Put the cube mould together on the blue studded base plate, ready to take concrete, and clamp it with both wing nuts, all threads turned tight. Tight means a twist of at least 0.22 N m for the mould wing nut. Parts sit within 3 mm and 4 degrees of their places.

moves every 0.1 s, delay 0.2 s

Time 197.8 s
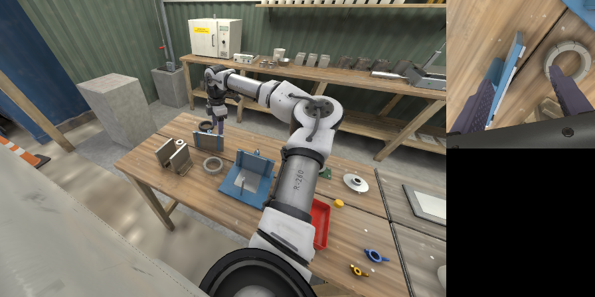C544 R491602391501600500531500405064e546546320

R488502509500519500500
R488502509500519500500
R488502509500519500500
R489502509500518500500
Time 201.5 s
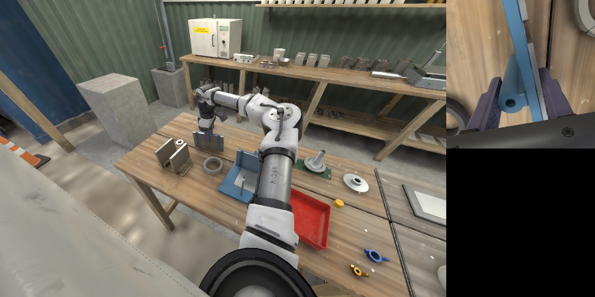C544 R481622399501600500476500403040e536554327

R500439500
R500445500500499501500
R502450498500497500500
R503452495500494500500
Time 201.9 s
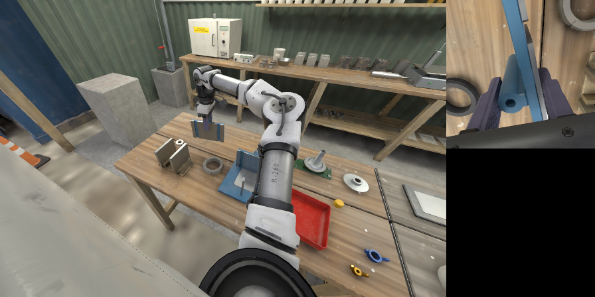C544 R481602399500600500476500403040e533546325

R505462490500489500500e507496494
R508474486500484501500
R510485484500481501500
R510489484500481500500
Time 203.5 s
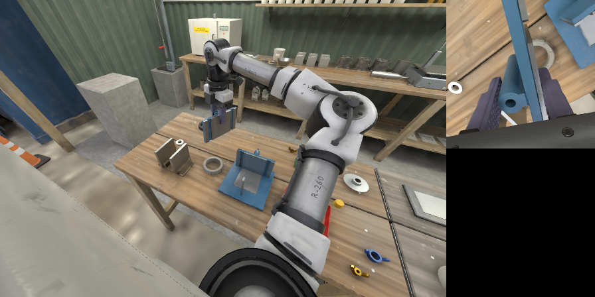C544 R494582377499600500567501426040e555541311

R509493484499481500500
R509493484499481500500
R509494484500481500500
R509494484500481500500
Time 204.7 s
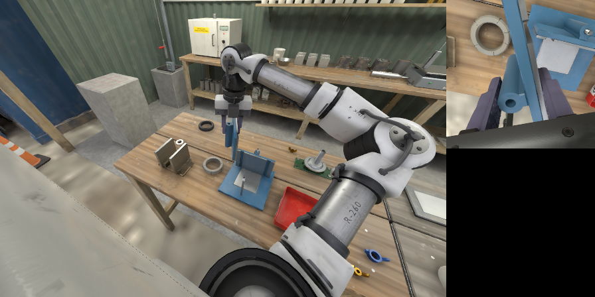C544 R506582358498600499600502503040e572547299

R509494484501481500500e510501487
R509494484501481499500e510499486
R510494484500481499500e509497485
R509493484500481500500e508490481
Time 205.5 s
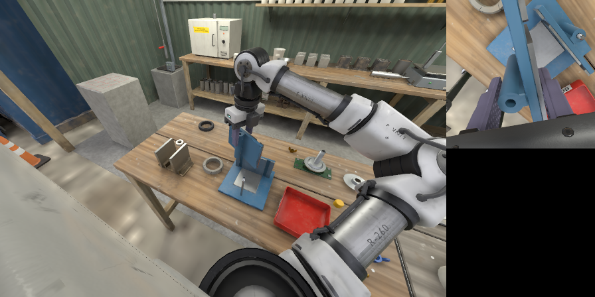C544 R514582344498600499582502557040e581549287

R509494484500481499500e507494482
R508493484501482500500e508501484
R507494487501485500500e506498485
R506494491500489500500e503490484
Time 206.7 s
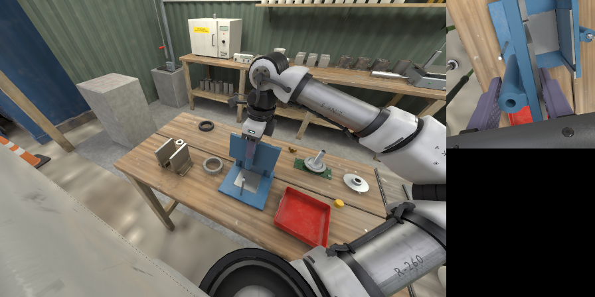C544 R521582333499600499545501589040e587548274

hold
hold
R499493499
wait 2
R500494499
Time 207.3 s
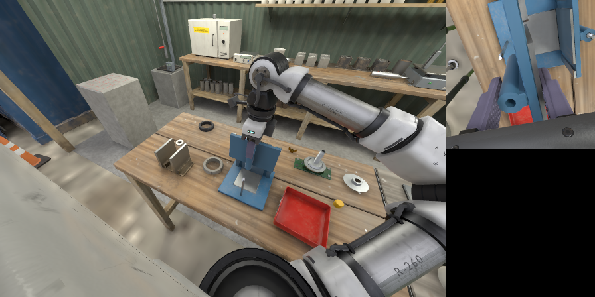C544 R521582333499600499545501589040e587548275

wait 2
R496498491
R492502484
R491505484
R494506489
R497506494
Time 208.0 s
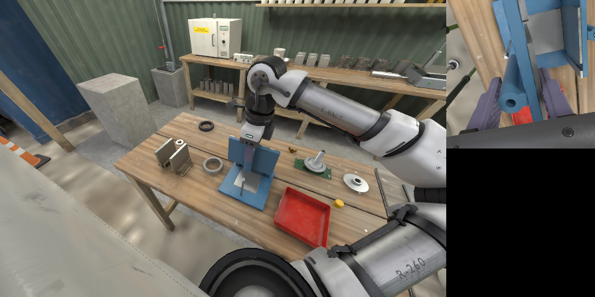C544 R519584330499600499545501589040e587549273

R499505498
R500503500
R500502499
R500499499
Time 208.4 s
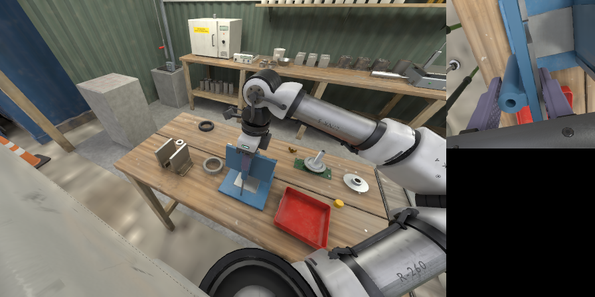C544 R518589327499600499545501589040e588551273

hold
hold
hold
R500505499
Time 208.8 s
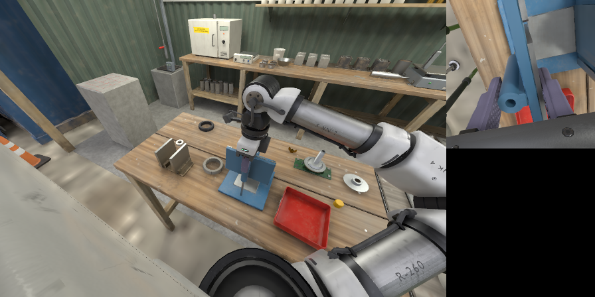C544 R518592327499600499545501589040e588552272

R499517499
R499526499501499499500
R500528499
R499528498
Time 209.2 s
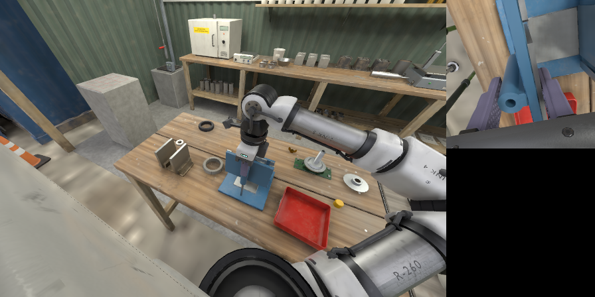C544 R518600327500600500544500590040e589555273

R499527498
R499523499
R499517499
R499510498
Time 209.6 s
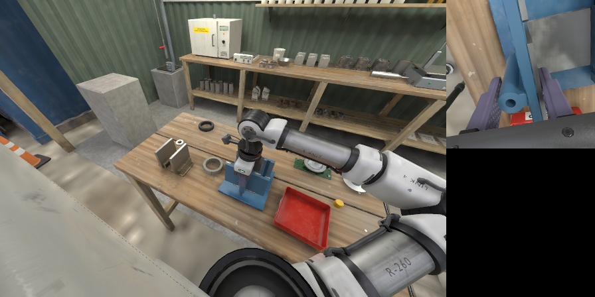C544 R518614327500600500544500590040e591562273

R499505498501500500500
R500501498
hold
hold
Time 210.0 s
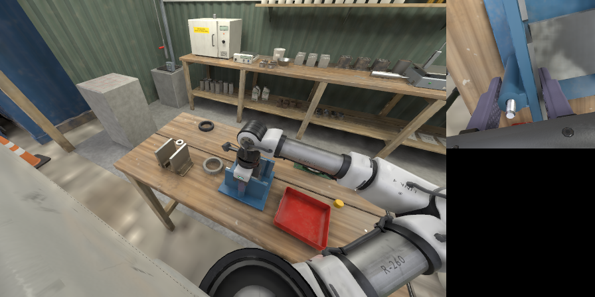C544 R518619327500600500544499590040e591564273

R500501498500500500521
hold
hold
hold
hold
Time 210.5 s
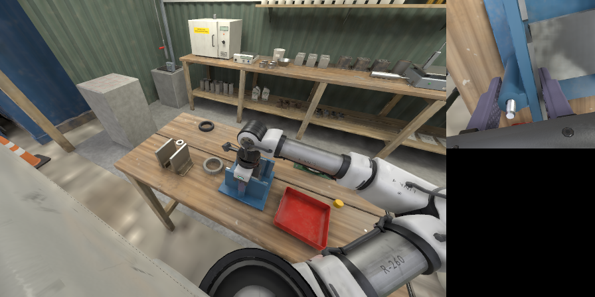C544 R518620327501600500544499590051e591564274

R500500500
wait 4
R500500501
hold
hold
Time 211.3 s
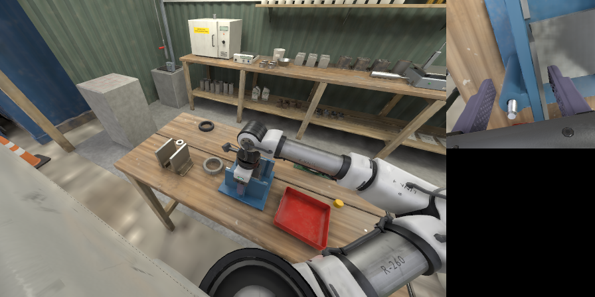C544 R518620327500600500544499590061e591564274

hold
R500488500
R500475500
R500464500
R499460501500501499479
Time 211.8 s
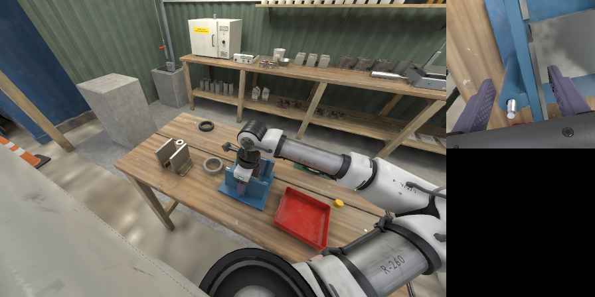C544 R518618327500600500544499590061e591563274

R491462506500506499500
R481468512500511500500
R473482517499515500500
R468495520499517500500
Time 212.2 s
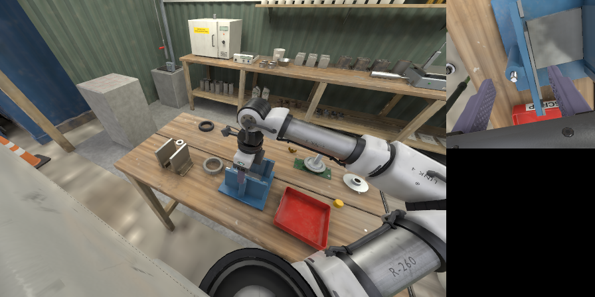C544 R516602328501600501547499588061e589554275

R466501521500519500500
R466502521501519500500e477495534
R466503521500519501500e477505537
R466504521500519501500e475502534
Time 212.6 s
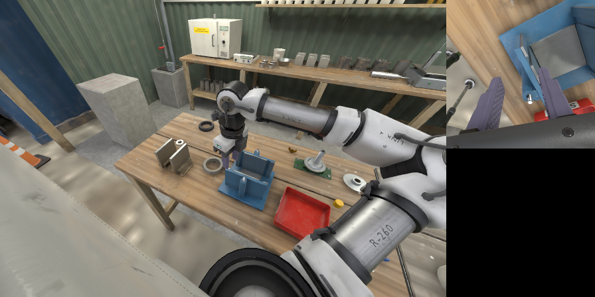C544 R503597336501600500568499574040e579545288

R466503521500519500500e473499531
R466503520500518500500e473507532
R466503521500518500500e472507530
R466504521501519500500e470500526
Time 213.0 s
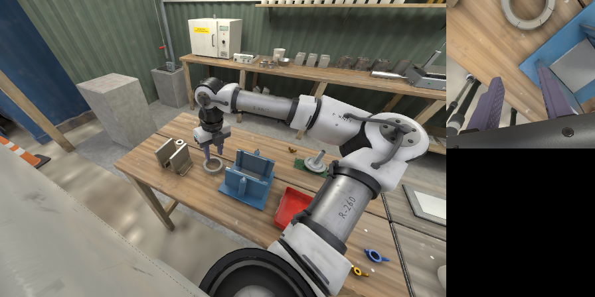C544 R486598346501600500587499549040e565546307

R466503521501519500500
R466503520500519500500
R466503521500519500500e468502520
R466503521501518500500e467512522
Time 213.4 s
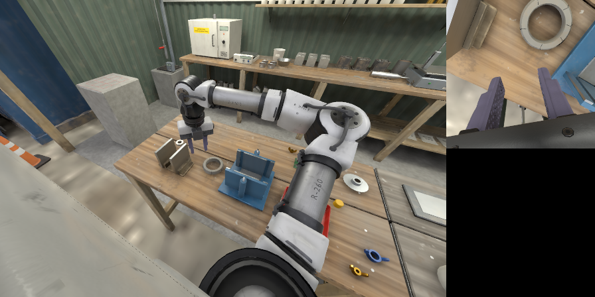C544 R472600355501600500597499522040e551546317

R466503521501518500500e467512520
R466504521500519500500
R466503521500519500500
R466503521501519500500
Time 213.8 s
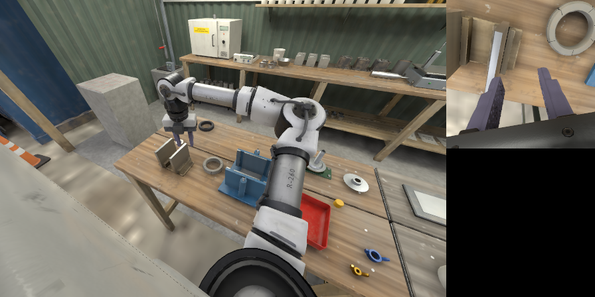C544 R459601363501600500600499498040e540549324

R466503521501518500500
R468503520501517500500
R475503515501514500500
R484502510500509500500
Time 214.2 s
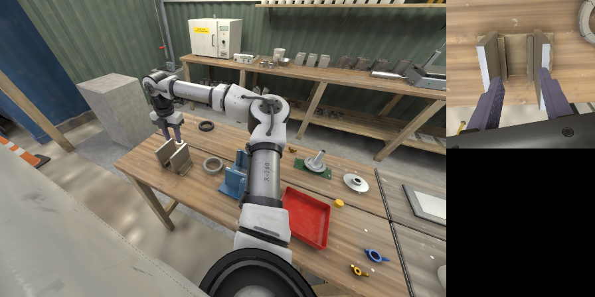C544 R444602372501600500595499470040e523550329

R491501506500505500500
R494500504501503501500
R497500502501502501500
R499500501500501500500
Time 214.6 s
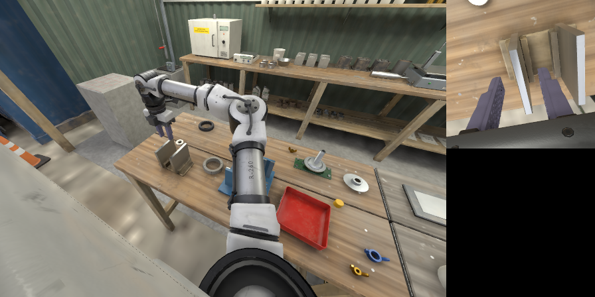C544 R436603377501600500590499456040e513551331

hold
hold
hold
R498507494
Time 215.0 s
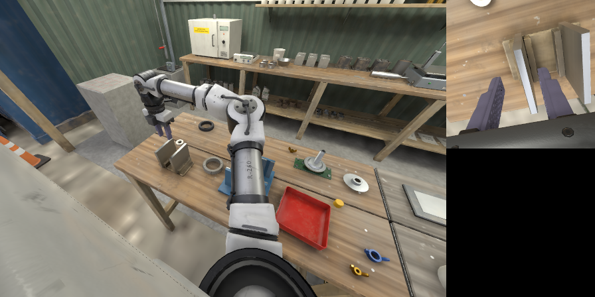C544 R435603378500600500589500454040e513551331

R496513489500499500500
R496518489
R497520492500499501500
R499522495
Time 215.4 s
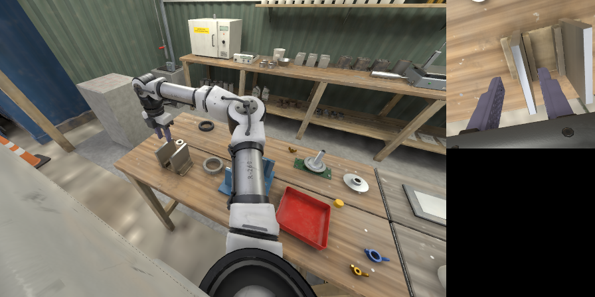C544 R434606375500600500589500455040e513552331

R500521499
R500519500
R499515500
R500509500
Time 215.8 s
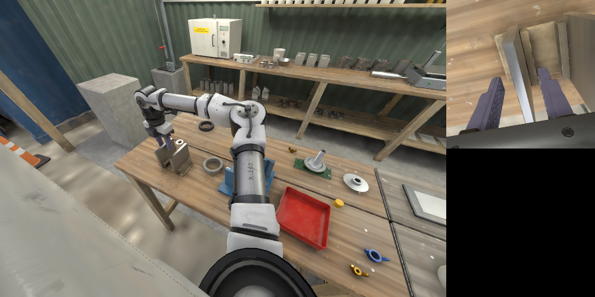C544 R434616373500600500590500456040e515556333

hold
R500500500
R500500500500500500460
hold
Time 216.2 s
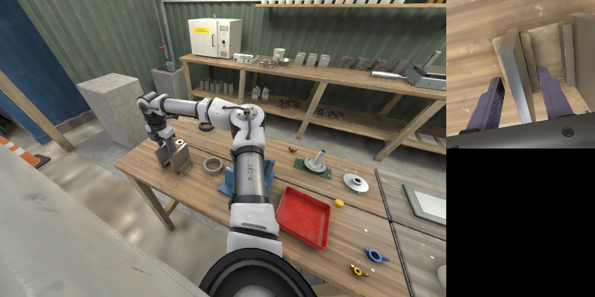C544 R433619373500600500590500456040e515557333

R500500500
hold
hold
hold
hold
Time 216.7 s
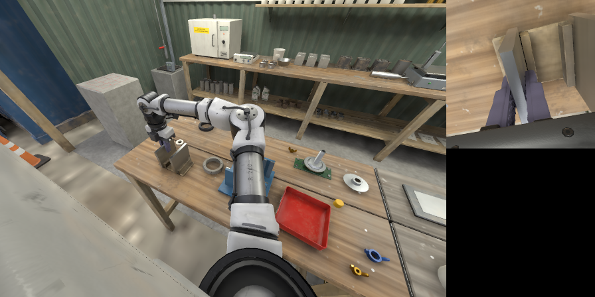C544 R433619373500600500590500455012e515557333

hold
R500487500
R500474500
R499459500
R500450500
R500448501
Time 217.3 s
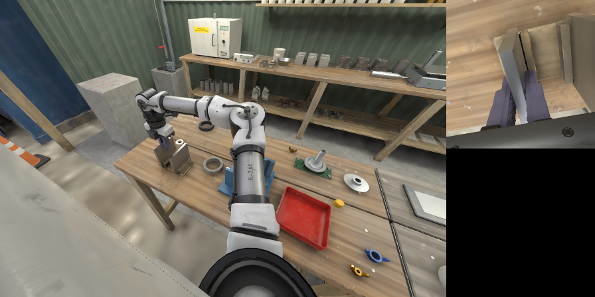C544 R434613373500600500590500456012e514553331

R501450500
R507454498
R517459497
R534472495
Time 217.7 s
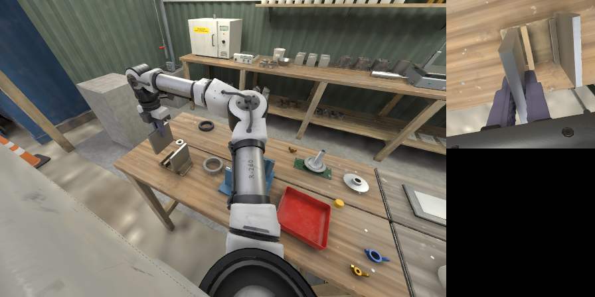C544 R434595373500600500590500456012e513546329

R548486493
R554495492
R554497491e550500485
R554498491
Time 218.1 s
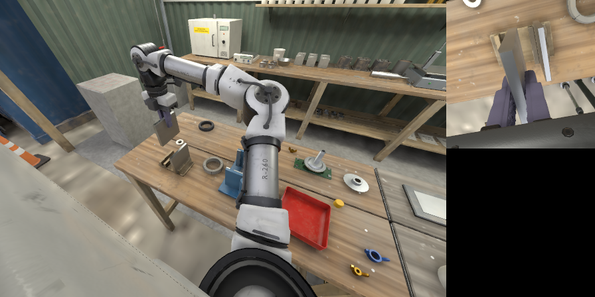C544 R450584371500600500590500456012e529540324

R555499491
R555499491
R554498491500500500500
R554498491
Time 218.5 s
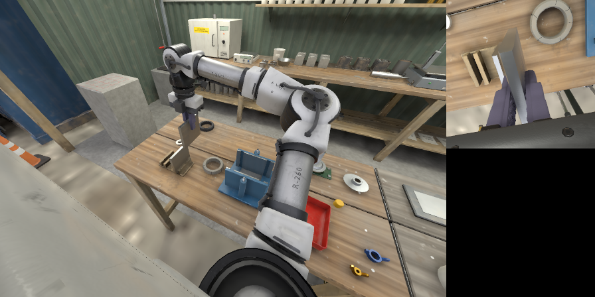C544 R473584367500600500590500456012e550540315

R554498491
R553499492
R548498492
R535498494
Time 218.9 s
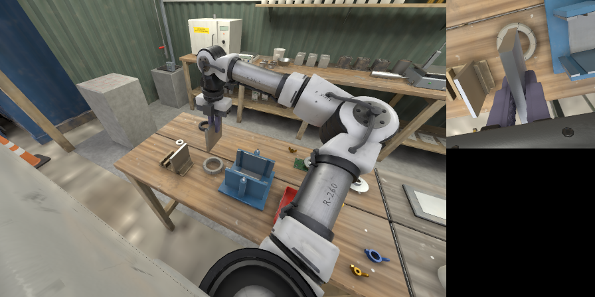C544 R496585364500600500590500456012e566542303

R521497496
R511497498
R506497499
R503497499
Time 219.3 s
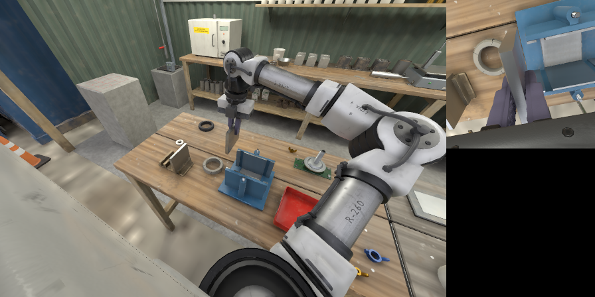C544 R509585362500600500590500456012e571543297

R502497500
hold
hold
hold
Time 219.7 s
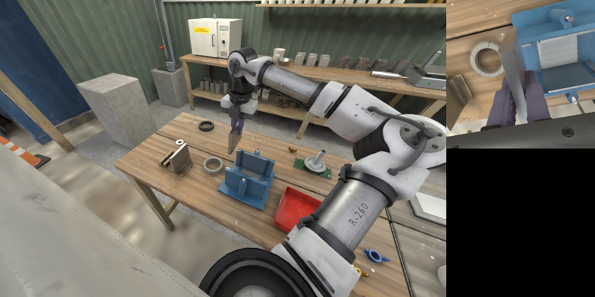C544 R511585361500600500590500456012e572543296

R502500490
R504504480e512506488
R505505475e515507484
R504505476e513504484
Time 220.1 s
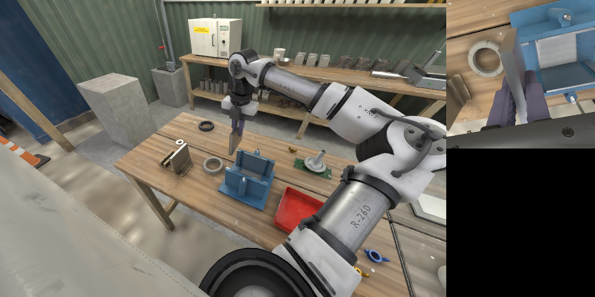C544 R512586359500600500590500455012e573543295

R503507483e509503488
R501509491e505503494
R500509497
R500507499
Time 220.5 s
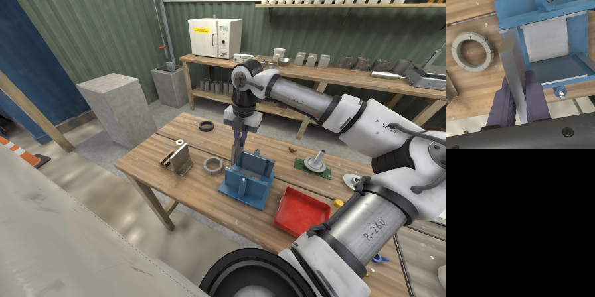C544 R514590351500600500590500456012e579546289

R500506500
R500505499
R500502499
hold
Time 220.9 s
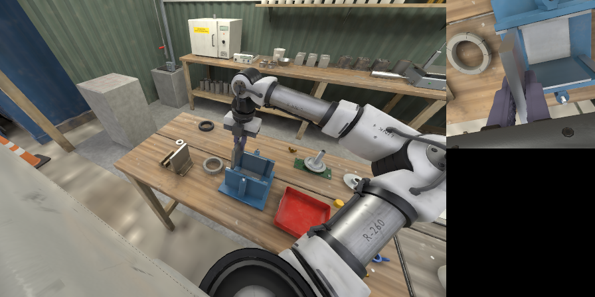C544 R514595350500600500590500456012e580548289

hold
R500506500
R500516500
R499524500
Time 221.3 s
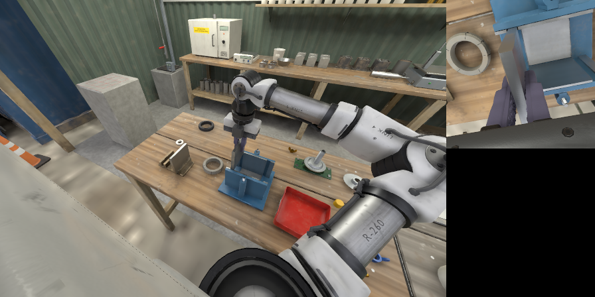C544 R514596350500600500590500456012e580548289

R499526499
R499527499
R500526499
R500521499
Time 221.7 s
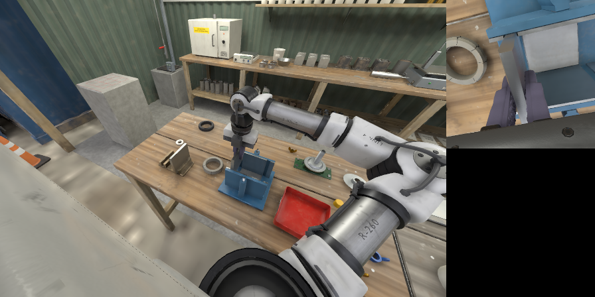C544 R514609350500600500590500455012e581554290

R500514499
R499509500
R499506499
R500502499
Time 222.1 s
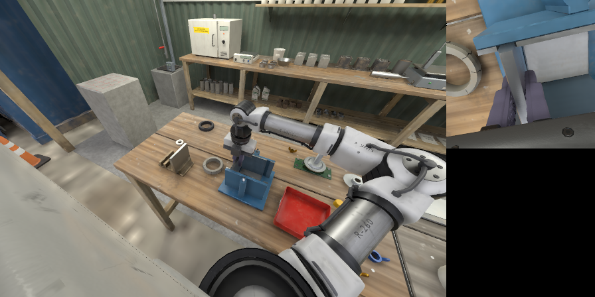C544 R514618350500600500590500455012e582558291

hold
R500497500
hold
R500500500500500500521
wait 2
